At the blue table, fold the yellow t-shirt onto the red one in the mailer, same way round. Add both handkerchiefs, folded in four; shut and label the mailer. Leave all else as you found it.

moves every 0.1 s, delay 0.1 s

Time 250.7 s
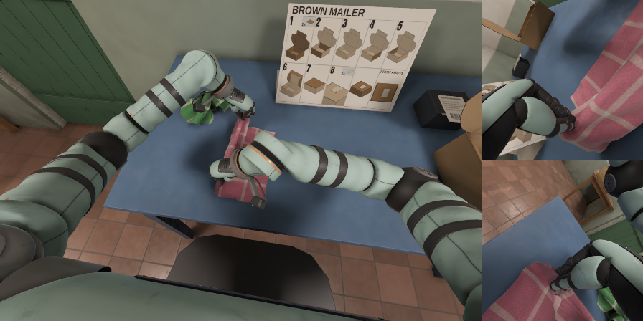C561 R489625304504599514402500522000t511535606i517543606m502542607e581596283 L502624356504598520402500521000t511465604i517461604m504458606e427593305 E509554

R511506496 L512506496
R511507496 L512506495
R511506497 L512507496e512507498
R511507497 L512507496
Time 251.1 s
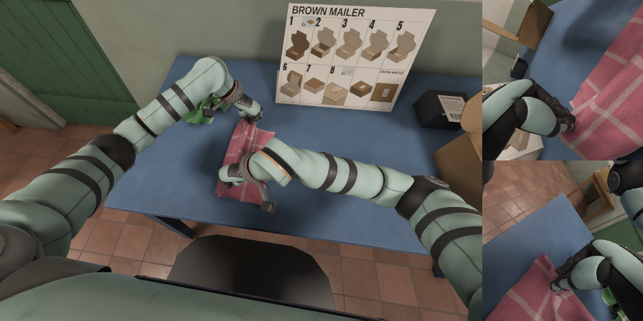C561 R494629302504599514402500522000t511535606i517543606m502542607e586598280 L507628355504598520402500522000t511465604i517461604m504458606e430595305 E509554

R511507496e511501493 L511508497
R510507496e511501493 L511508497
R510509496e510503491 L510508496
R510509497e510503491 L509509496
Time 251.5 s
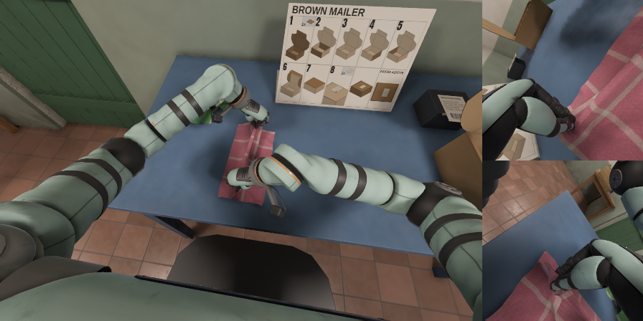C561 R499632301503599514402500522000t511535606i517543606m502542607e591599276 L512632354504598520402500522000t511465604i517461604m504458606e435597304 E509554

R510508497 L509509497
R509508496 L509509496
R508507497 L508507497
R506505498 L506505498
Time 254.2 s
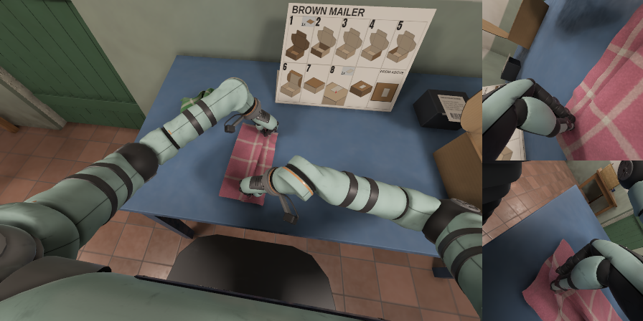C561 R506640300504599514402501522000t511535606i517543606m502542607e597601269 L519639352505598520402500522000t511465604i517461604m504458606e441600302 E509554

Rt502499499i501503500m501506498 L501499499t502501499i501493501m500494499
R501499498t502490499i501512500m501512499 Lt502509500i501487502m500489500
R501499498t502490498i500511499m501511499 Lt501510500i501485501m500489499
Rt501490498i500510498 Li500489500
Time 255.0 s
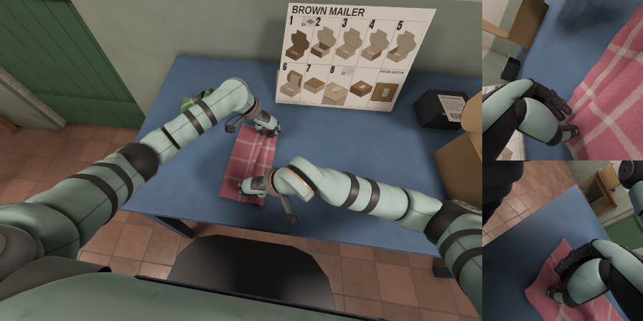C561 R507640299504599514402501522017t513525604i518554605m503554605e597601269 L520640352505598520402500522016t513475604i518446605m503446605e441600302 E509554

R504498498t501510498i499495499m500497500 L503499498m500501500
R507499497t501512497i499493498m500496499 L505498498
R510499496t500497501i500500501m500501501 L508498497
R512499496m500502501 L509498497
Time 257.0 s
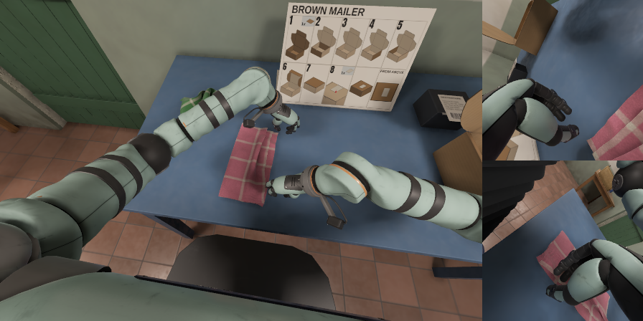C561 R525630296503599514402500522015t513525605i518554605m503554605e614591261 L532630348504598520402500522016t513475604i518446605m503446605e449595305 E509554

R501491499 L500491499
R501494499 L500494499
hold
hold
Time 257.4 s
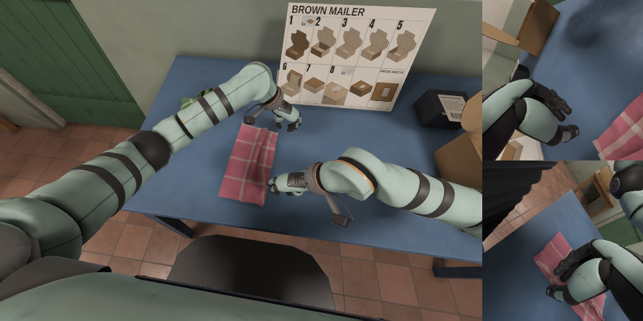C561 R526627296503599514402500522015t513525605i518554605m503554605e615589261 L532627348504598520402500522016t513475604i518446605m503446605e449594306 E509554

R501498501499504501500t500499500i500501500m500501500 L492497498499497500500t500502500i500498500m500498500
R502497503499508501500t500493500i500506500m500507500 L485495498497494500500t500508500i500492500m500492500
R503496505498511501500t500488500i500512500m500512500 L478494498496491499500t500513500i500487500m500487500
R504495506497513501500t500483500i500516500m500516500e497511492 L473494498495488499500t500517500i500484500m500483500
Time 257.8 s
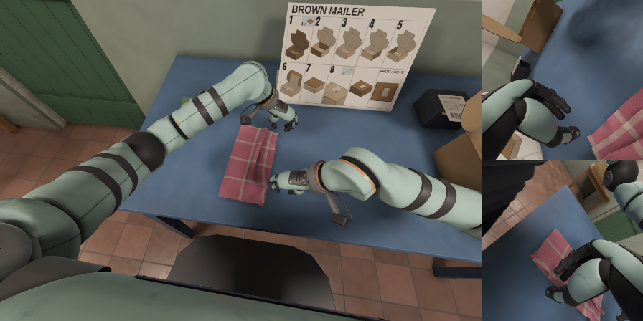C561 R527626297503599512404500530022t513522605i518557605m503557605e615590260 L528626348503598518401501515025t512479604i518442605m503442605e446595306 E509554

R505495507497515501500t500483500i500517500m500516500e494517489 L470494498495487500500t500515500i500485500m500485500
R505496507498515502500i500511500e493517489 L470493497495488500500m500490500
R505496507498515502500e493516490 L471493497495488500500
R506496507497515501500e492515492 L471494498494487500500
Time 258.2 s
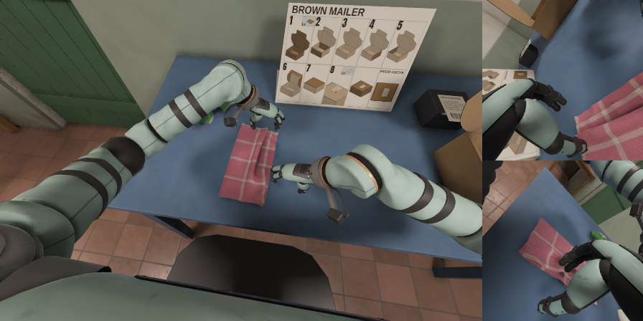C561 R529625300502600507414499550057t513505605i518575606m503574605e614596256 L515624347501599511400502496057t512495605i518425605m503425605e434597304 E509554

R506496507497515501500 L471493498494487500500
R505495507498515502500 L471494497495487500500
R506495507498513502500 L472495496495487500500e478502491
R504497504498507501500 L475495495496488500500
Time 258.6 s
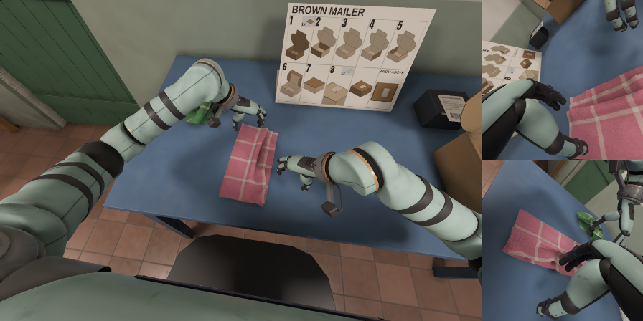C561 R532624304500600502427499569059t513503605i518575606m503575605e611600254 L503621346500600503403501475059t512496604i518425605m503425605e423597301 E509554

L485497496498493500500
hold
hold
hold
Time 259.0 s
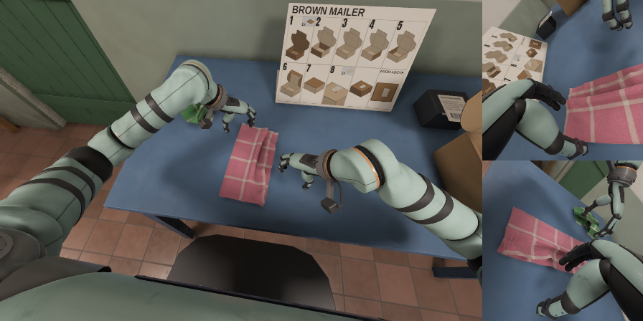C561 R533623305500600500430500571059t513503605i518575606m503575605e611600254 L497621345501600500406501467059t512496604i518425605m503425605e417597299 E509554

hold
L503501500501503500500t500497500i500503500m500503500
L507504500501507500500t500494500i500508500m500508500
L512506501502511500500i500510500m500510500
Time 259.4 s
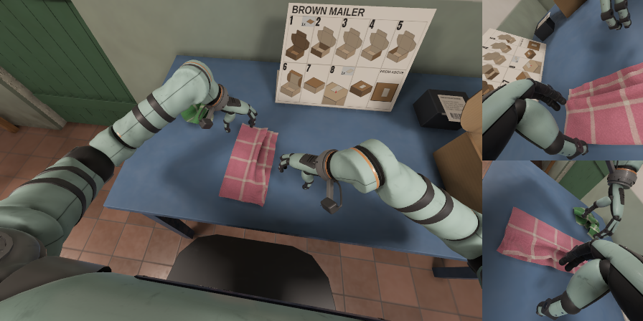C561 R533623305500600500430500571059t513503605i518575606m503575605e611600254 L498622345500600501405500470057t512495604i518426605m503426605e418597299 E509554

L515507502502514500500t500495500i500505500m500505500
L515508502502515500500t500496500i500504500m500504500
L515509501503515500500t500496500
L515508501503514500500t500498500m500501500
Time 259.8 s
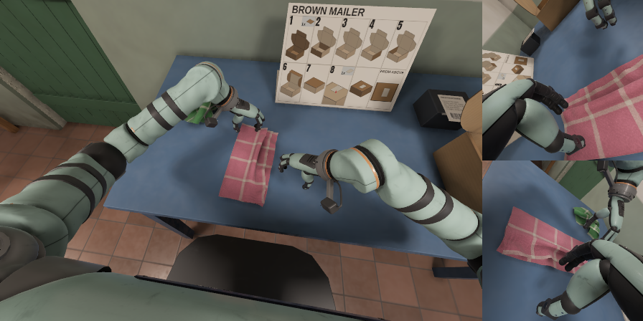C561 R533623305500600500430500571059t513503605i518575606m503575605e611600254 L505626346501600503400501491043t513489604i518434605m503434605e424597301 E509554

L514508502503514500500t501490499i500507499m500504499
L514509502503514500500t500499500i500501500m500501500
L514509501502514500500t501491499i500505499m500503499
L512511501502511501500t500502500i500497500m500499500
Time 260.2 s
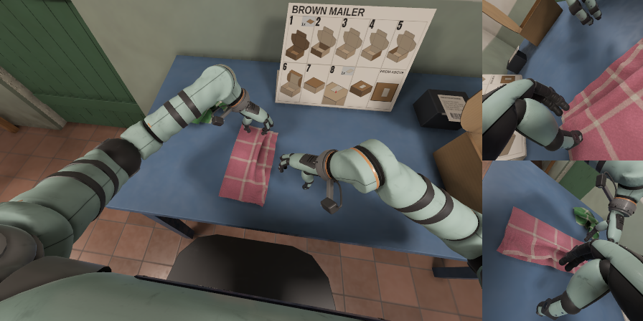C561 R533623305500600500430500571059t513503605i518575606m503575605e611600254 L511630348502600507401501513034t513484604i518438605m503436605e432597303 E509554

L509511500502507500500
L505510499
L502507499
L500503499
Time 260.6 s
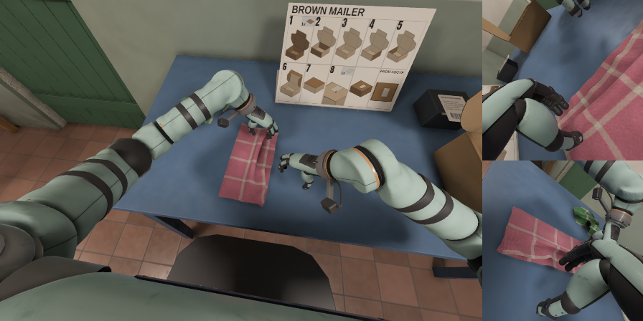C561 R533623304500600500430500571059t513503605i518575606m503575605e611600254 L515636348502600509403500522036t513485604i518436605m503436605e438597304 E509554

hold
hold
hold
L500500499
L500503499
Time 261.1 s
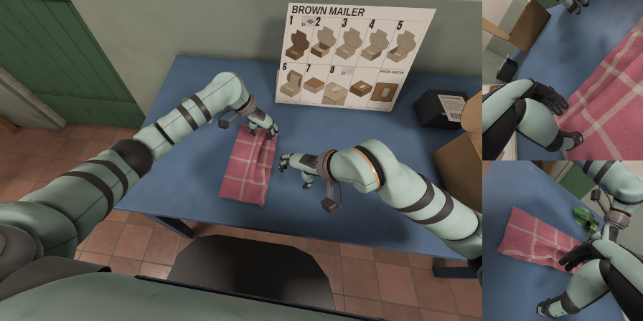C561 R533623304500600500430500571059t513503605i518575606m503575605e611600254 L515637348502600509402500522037t513485604i518436605m503436605e438598303 E509554

L499505499
L500506499
L500506499
L500505499
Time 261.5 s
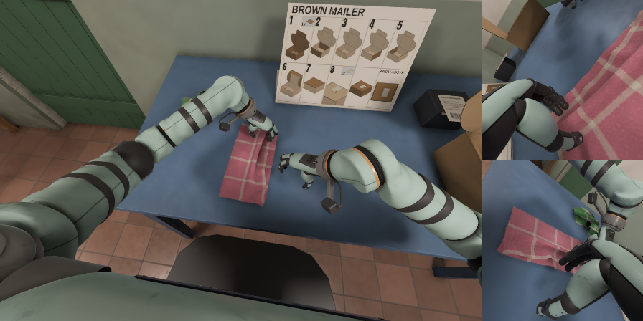C561 R533623304500600500430500571059t513503605i518575606m503575605e611600254 L515640348502600509402500522037t513485604i518436605m503436605e439599303 E509554

L500504499
L500502499
L499500499
hold
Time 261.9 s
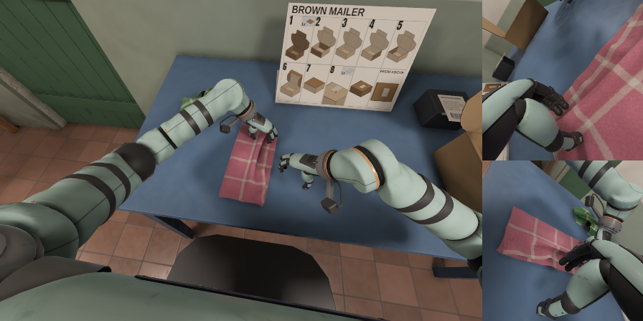C561 R533623304500600500430500571059t513503605i518575606m503575605e611600254 L515642348502600509402500522037t513485604i518436605m503436605e440600302 E509554

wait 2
L501499498t500506500i500494500m500494500
L502499498t500512500i499487500m500489500
L503499498i499485500
L504499498i500487499
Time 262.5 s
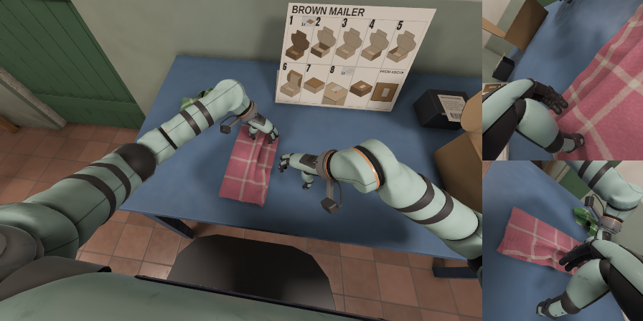C561 R533623305500600500430500571059t513503605i518575606m503575605e611600254 L516642348502600509402500522046t513490604i518431605m503431605e440600302 E509554

L504498499t500503500
L503498499
L502498498i500504501
Li500506501
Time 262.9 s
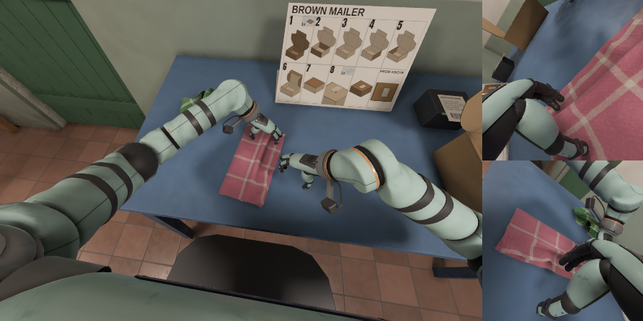C561 R533623304500600500430500571059t513503605i518575606m503575605e611600254 L518642347502600509402500522063t513497604i518418604m503425605e441600302 E509554

hold
hold
hold
L499491499
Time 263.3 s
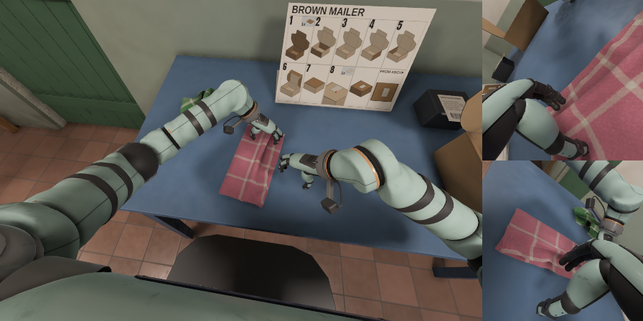C561 R533623304500600500430500571059t513503605i518575606m503575605e611600254 L518642347502600509402500522060t513497604i518424605m503425605e441600302 E509554

L498483499
L494478499500498500500
L489477499499495500500
L483481497498490500500e483500498
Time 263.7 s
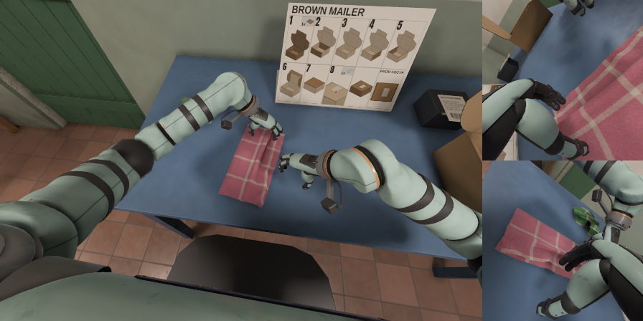C561 R533623304500600500430500571059t513503605i518575606m503575605e611600254 L516634347502600509402500519060t513497604i518424605m503425605e439598304 E509554

L477486496497486500500
L474487496497484500500
L474488496497484500500
L475489496497485500500
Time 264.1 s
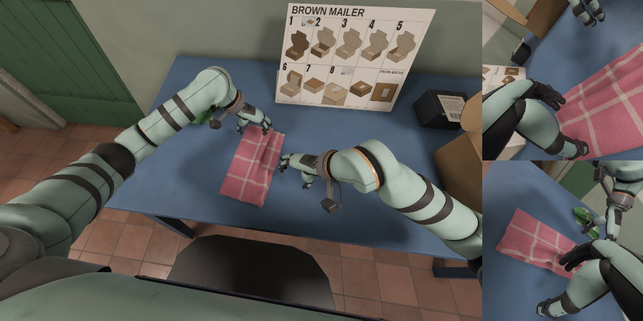C561 R533624305500600500430500571059t513503605i518575606m503575605e611600254 L506629346500600505400500498060t513497604i518424605m503425605e429598302 E509554

L475489497497485500500
L475489496497484500500
L476490495498484500500
L479493494499485500500
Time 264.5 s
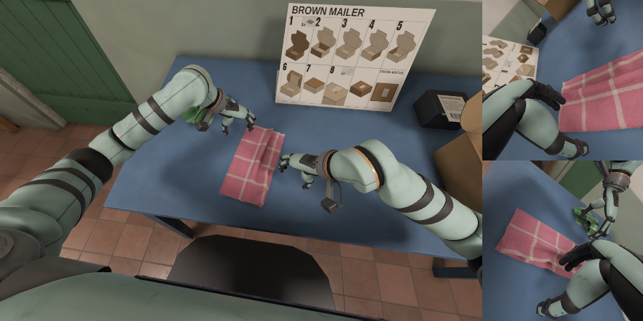C561 R533624305500600500430500571059t513503605i518575606m503575605e611600253 L495624344500600501404500474060t513497604i518424605m503425605e417598298 E509554

L481496492499485500500
L482497491500484500500e485505486
L483497491500484500500e487506486
L484498491500484500500
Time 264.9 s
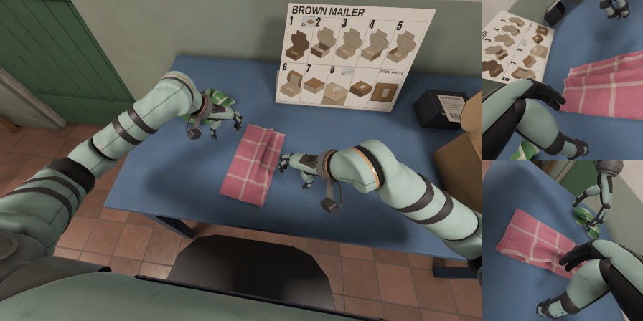C561 R533624305500600500430500571059t513503605i518575606m503575605e611600254 L487623341500600500413500451060t513497604i518424605m503425605e409599293 E509554

L484498491500484500500
L483497492500484500500
L483498492500485500500
L484498491500486501500
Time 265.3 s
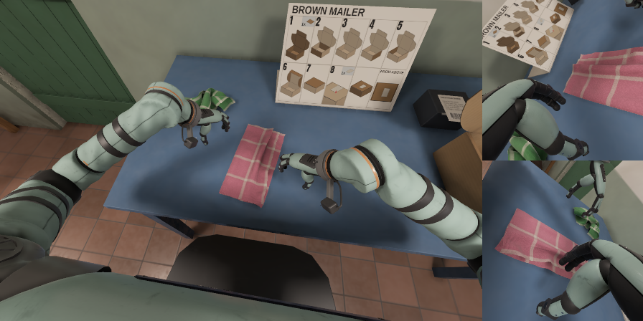C561 R533623305500600500430500571059t513503605i518575606m503575605e611600254 L480622338501600500428501431060t513497604i518424605m503425605e402600287 E509554

L486498492500487501500
L490498494500489500500
L493498496500493500500
L496498498500497500500
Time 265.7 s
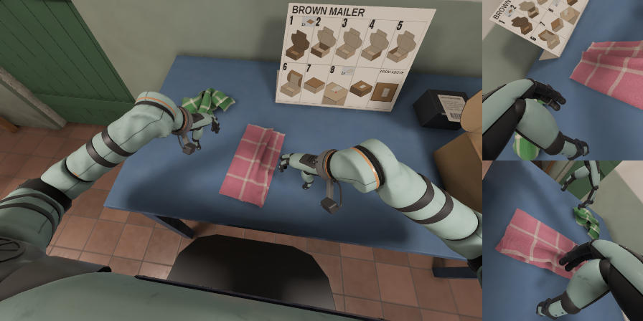C561 R533623305500600500430500571059t513503605i518575606m503575605e611600254 L474622335500600501442501419060t513497604i518424605m503425605e399600282 E509554

hold
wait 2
R499498498
R495498497500498502500
R488498495500495505500e498502500
